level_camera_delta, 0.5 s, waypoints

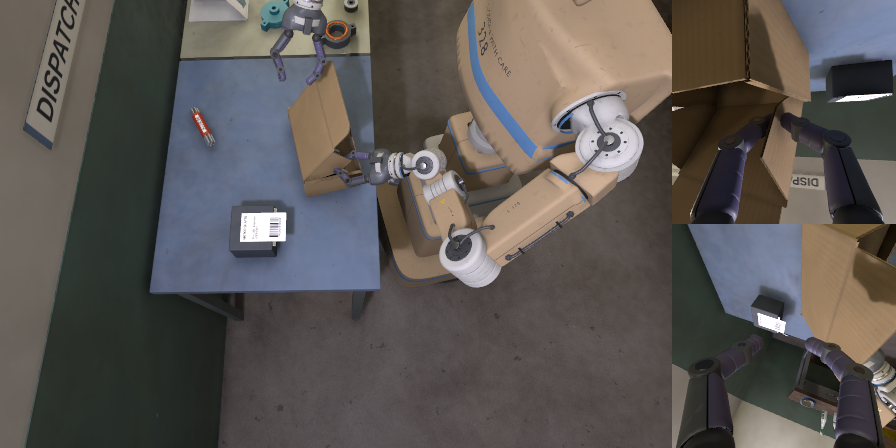R -109 801 623, -23 82 -52, 95 31 7, 45, tips 0 -31 146, 0 31 147. L -20 986 483, -88 45 17, -19 0 -98, 0, tips 0 3 144, 0 -9 147. Base. Camera 1101, -2 95 32, 100 3 0

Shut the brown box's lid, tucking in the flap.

R560520418509487503501t500499499i500501500 L500502500499501500500t500484492i500539470 B500500500
